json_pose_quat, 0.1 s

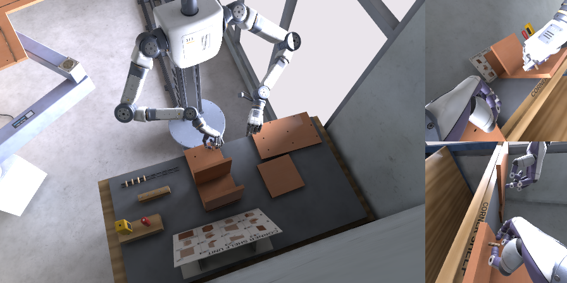R 531 -125 53, 73 -32 -61, 47 88 10, 7, tips 17 31 106, 18 63 108, 7 43 72, -10 41 65, -22 40 58. L 538 72 67, 37 -41 -83, -67 50 -55, 0, tips 21 -44 80, 17 -47 124, 6 -44 74, -10 -40 66, -22 -39 60. Base. Camera 1058 -401 1412, -38 20 -90, 45 89 0
{"right": {"position": [0.531, -0.125, 0.053], "rotation": [0.438, 0.241, 0.864, -0.064], "gripper": 0.007, "thumb": [0.017, 0.031, 0.106], "index": [0.018, 0.063, 0.108], "middle": [0.007, 0.043, 0.072], "ring": [-0.010, 0.041, 0.065], "little": [-0.022, 0.040, 0.058]}, "left": {"position": [0.538, 0.072, 0.067], "rotation": [0.084, -0.415, 0.863, -0.276], "gripper": 0.000, "thumb": [0.021, -0.044, 0.080], "index": [0.017, -0.047, 0.124], "middle": [0.006, -0.044, 0.074], "ring": [-0.010, -0.040, 0.066], "little": [-0.022, -0.039, 0.060]}, "base": [0.000, 0.000, 0.000]}

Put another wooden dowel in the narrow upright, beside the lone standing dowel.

{"right": {"position": [0.520, -0.119, 0.075], "middle": [0.006, 0.043, 0.074], "ring": [-0.010, 0.040, 0.066], "little": [-0.022, 0.039, 0.059]}, "left": {"position": [0.538, 0.071, 0.067], "thumb": [0.021, -0.045, 0.080], "index": [0.017, -0.047, 0.125], "ring": [-0.010, -0.041, 0.067]}}
